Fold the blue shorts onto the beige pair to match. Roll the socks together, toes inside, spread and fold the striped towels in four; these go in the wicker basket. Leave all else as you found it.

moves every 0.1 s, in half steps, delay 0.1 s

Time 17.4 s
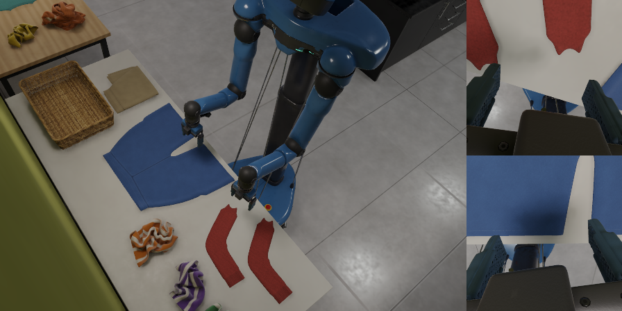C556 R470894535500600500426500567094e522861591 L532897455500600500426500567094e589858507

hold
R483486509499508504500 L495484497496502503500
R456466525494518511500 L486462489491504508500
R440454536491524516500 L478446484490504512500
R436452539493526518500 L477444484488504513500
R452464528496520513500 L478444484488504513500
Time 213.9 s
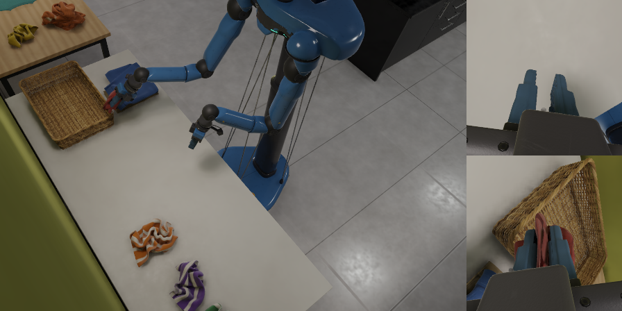C556 R368882572435571473434429473015e480851617 L470885520465593486517521596019e564859539

B502486503
B502485503
B502485504
B502485504
B502485504
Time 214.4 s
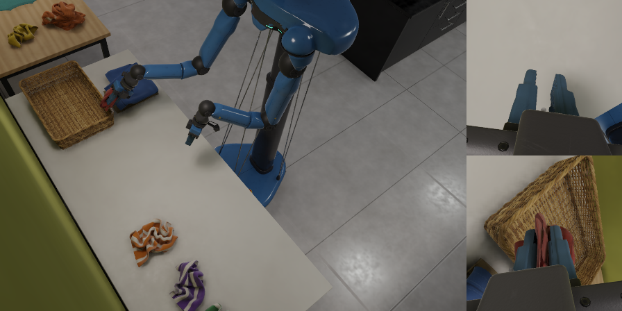C556 R363882576435571472435429472015e474851622 L465885525465593485516521596019e560859545

B502485504
B502485504
B502484504
B502484504
B502484504
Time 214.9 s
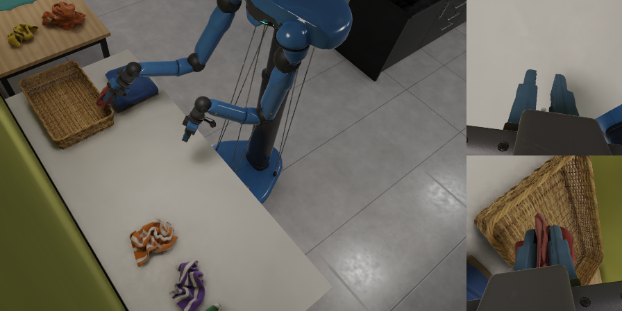C556 R358882579436571471435429471015e468851627 L461885530465593485514521597019e555859552

B502484504
B502483504
B503483504
B503484504
B502484504
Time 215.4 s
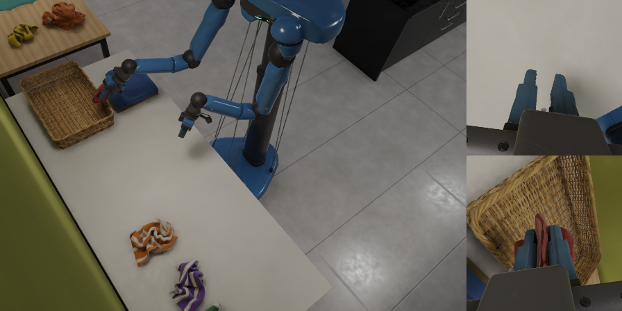C556 R352882583436571470436429470015e462851633 L456885535466593484513522597019e549859559

B502483504
B502483504
B502483504
B502483504
B503483504
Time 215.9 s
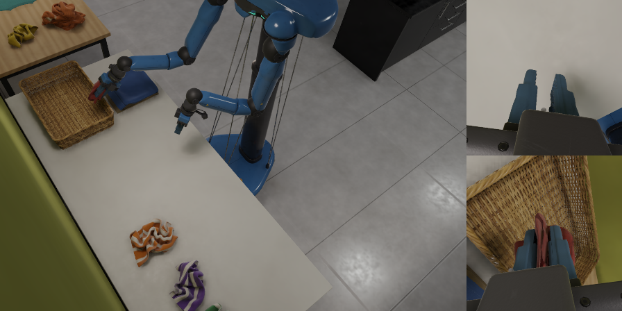C556 R346882587437571469436429469015e455851638 L451885541466593484511521597019e544859565

B503483504
B502482505
B502483505
B502483504
B502483504
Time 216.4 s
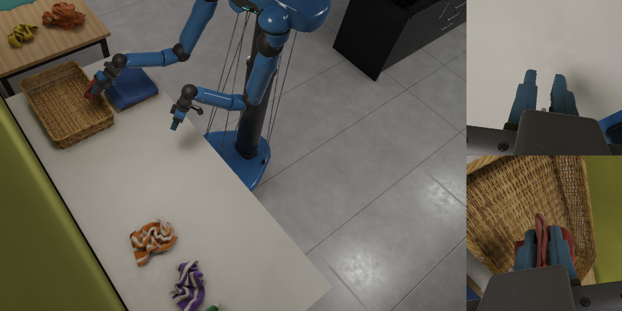C556 R340883590437571468437430468015e448851644 L445885546466593483510521597019e538859573

B502482504
B503482504
B503482504
B503483505
B502483505
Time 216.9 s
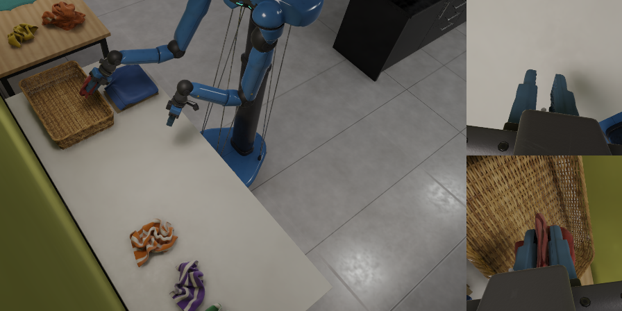C556 R333882595438571467437429467015e441851649 L440885552467593482508522597019e532859580

B502483504
B502482504
B502482504
B502483504
B503483504
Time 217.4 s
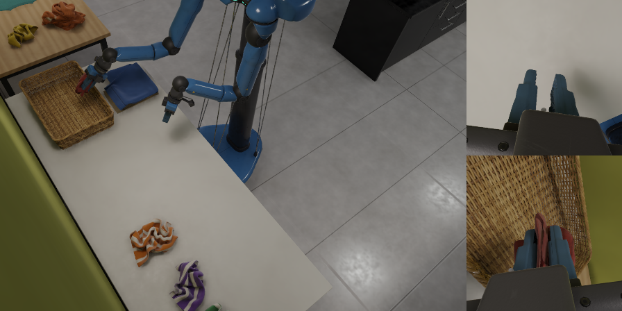C556 R327882598438571466438429466015e434851655 L434885557467593482507521597019e526859587

B503482505
B502482505
B502483504
B503483504
B503483504
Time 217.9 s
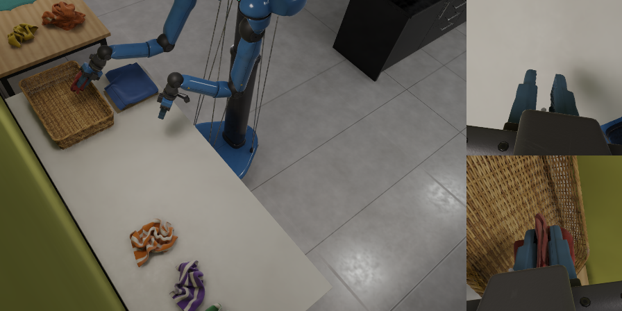C556 R321883601439571465438430465015e426851660 L428885563467593481505521598019e520859593

B502483504
B502483504
B502483505
B502484504
B502484504
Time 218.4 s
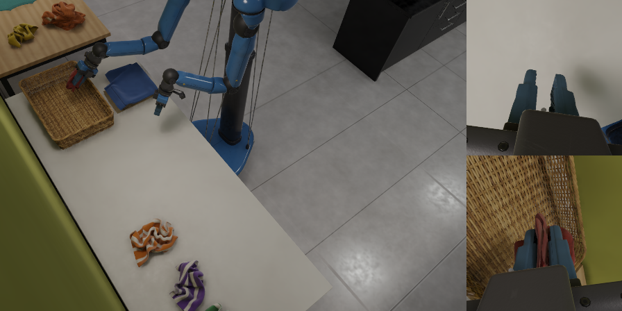C556 R314883605439571464439429464015e419851665 L423885568467593481503521598019e514859600

B502483504
B502483504
B503484504
B503484504
B502484504
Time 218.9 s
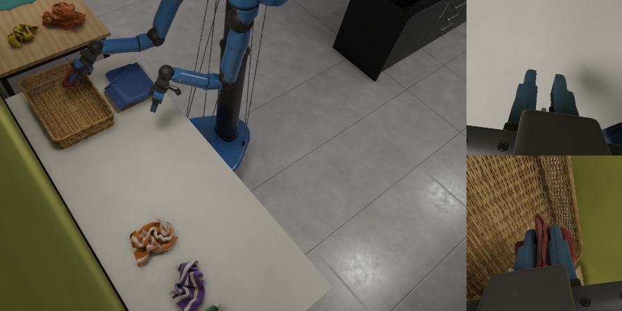C556 R308882608440571463439429463015e412851670 L417885573468593480502522598019e507859606

B502484504
B502485504
B502485504
B502485504
B502484504
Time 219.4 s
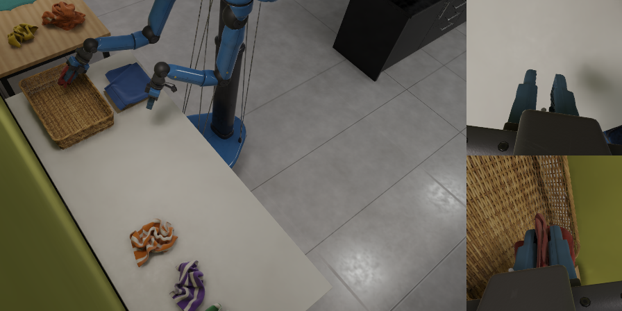C556 R302882611441571462440429462015e405851674 L412885577468593480500522598019e502859612

B502485504
B502485503
B502485503
B502486504
B502486504
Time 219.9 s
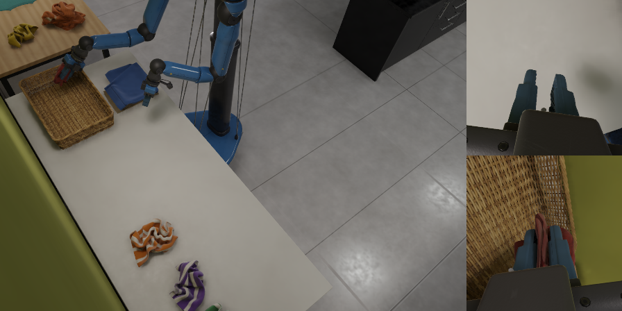C556 R296883613441571461441429461015e398851678 L406885581468593479499521598019e496859618

B502486503
B502486503
B502487503
B502487504
B501487504
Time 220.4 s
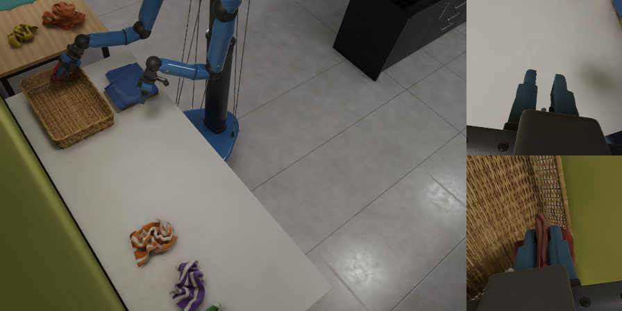C556 R291883616442571460441429461015e392851682 L402885585469593479498522598019e490859622

B501487503
B502487503
B502488503
B502488503
B502488503
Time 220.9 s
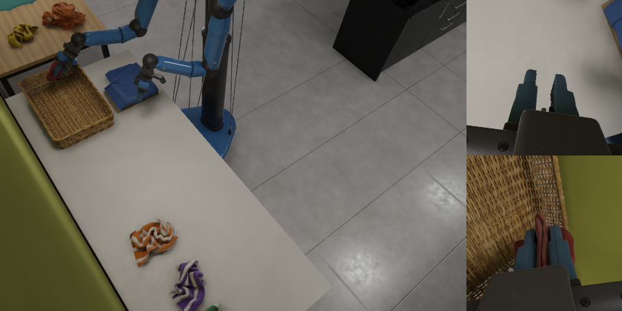C556 R286882618442571460442429460015e387851685 L397885589469593478496522598019e485859627

B501488503
B501489502
B501489502
B502490503
B502490503
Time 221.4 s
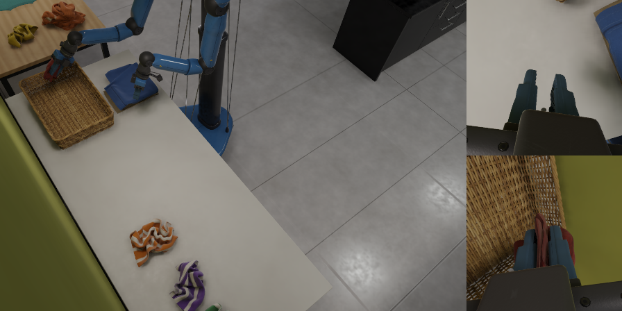C556 R282882620443571459442429459015e381851688 L393885592469593478495522598019e481859631

B501490503
B501490502
B501490502
B501491502
B501491502
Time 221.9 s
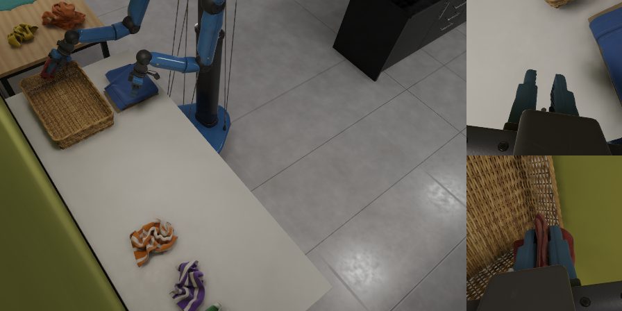C556 R278883621443571459442429459015e377851691 L389885594469593478494521598019e477859635

B502492502
B501492503
B501492502
B501492502
B501493502
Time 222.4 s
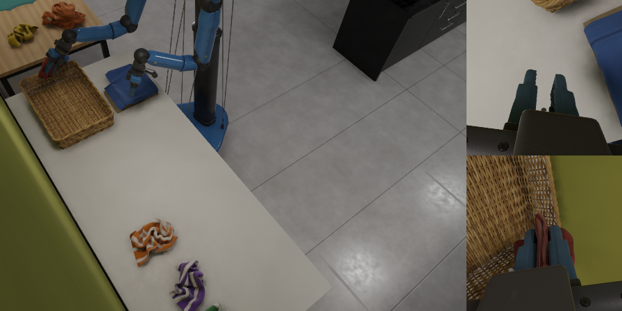C556 R275883622443571458443429458015e373851693 L386885596470593478494521597019e474859638

B501493502
B501493501
B501494501
B501495502
B501495502
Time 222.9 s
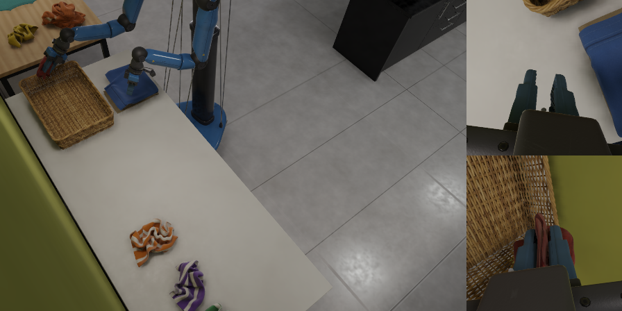C556 R272883624444571458443429458015e370851695 L384885598470593477493522597019e471859640

B500494501
B500495501
B501496501
B501496501
B500496501
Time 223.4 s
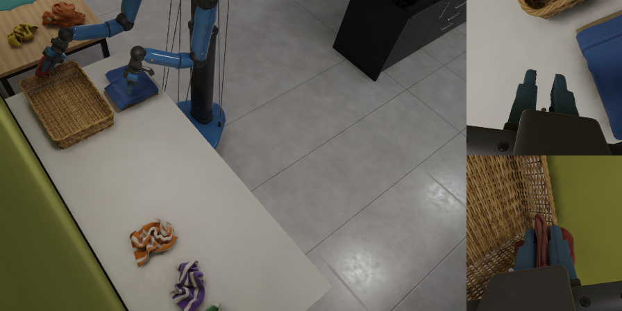C556 R270882624444571457443429458015e368851696 L382885600470593477492522597019e469859642

B500496501
B501497501
B501497501
hold
B500498500
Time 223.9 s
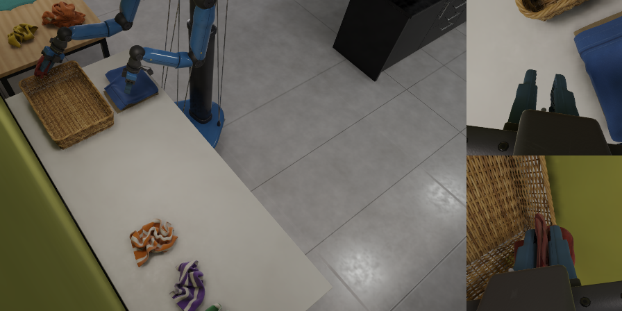C556 R269882625444571457443429457015e366851696 L381885600470593477492522597019e467859643

hold
B500499500
B500499500
hold
hold
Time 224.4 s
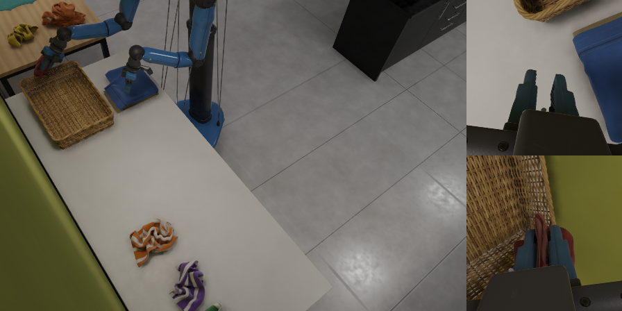C556 R268882625444571457443429457015e365851697 L380885601470593477492521597019e467859643

hold
hold
R500500500
R500510500e500512500 L500512500e500512500
R500528500e500530500 L500528500e500530500
R500542500e500542500 L500540500e500542500
